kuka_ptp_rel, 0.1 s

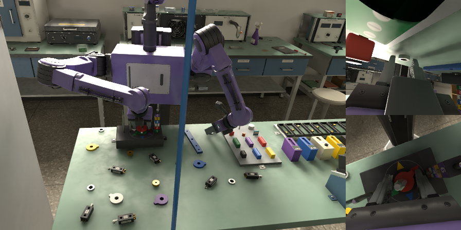R joints 105 25 76 112 101 98 -129, 296 -16 77, -50 2 -86, 4 100 0, 52. L joints 138 -7 -31 129 55 -82 4, 229 303 20, -55 -44 -71, 62 -78 0, 36. Torso joints 621. Base. Camera 1261 72 698, -86 4 -51, 1 100 5

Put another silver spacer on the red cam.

R: PTP_REL {A1 0.23, A2 0.03, A3 0.18, A4 -0.03, A5 0.15, A6 0.28, A7 -0.07}
R: GRIP(57.6)
